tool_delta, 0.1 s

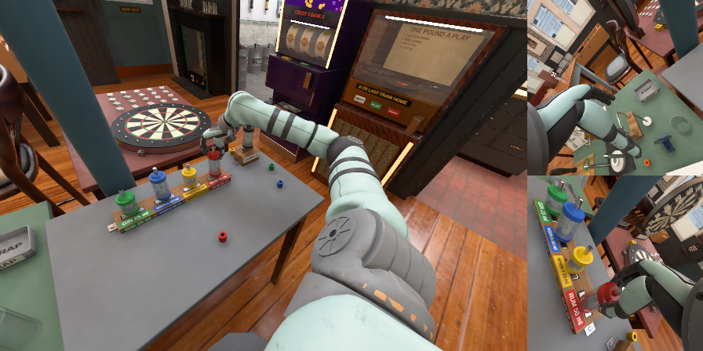R -123 395 524, 1 100 0, -94 1 34, 34, tips 13 14 104, 18 61 105, 4 60 105. L -482 230 28, 0 100 0, 79 0 -61, 81, tips 13 10 103, 18 -89 104, 3 -90 105. Base. Head -52 37. Camera 514, 7 67 74, 99 -11 0

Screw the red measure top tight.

R500501501500500548485t501518496i499488497m500492498 L500500500 B500500500
